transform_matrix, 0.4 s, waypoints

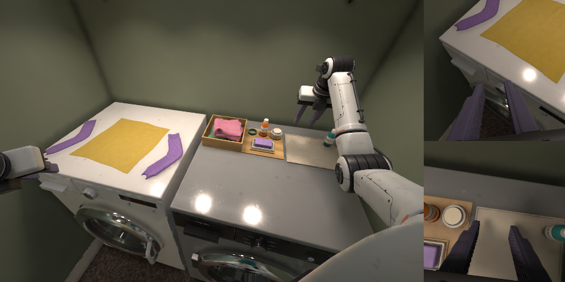R 514 -651 119, 27 -24 -93, -67 -75 0, 47. L 614 214 167, 67 0 -74, 1 -100 0, 32. Head -27 40. Camera 146 -39 522, 68 -35 -64, -46 -89 0
right matrix: 0.695 -0.665 0.271 0.514 -0.622 -0.746 -0.236 -0.651 0.359 -0.005 -0.933 0.119; gripper: 0.047
left matrix: 0.743 0.005 0.669 0.614 0.006 -1.000 0.002 0.214 0.669 0.003 -0.743 0.167; gripper: 0.032
head: -0.473 0.698

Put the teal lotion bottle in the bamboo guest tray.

right matrix: 0.631 -0.737 0.243 0.426 -0.687 -0.676 -0.266 -0.748 0.360 0.002 -0.933 0.115
left matrix: 0.743 0.005 0.669 0.613 0.005 -1.000 0.002 0.214 0.669 0.002 -0.743 0.167
head: -0.471 0.696
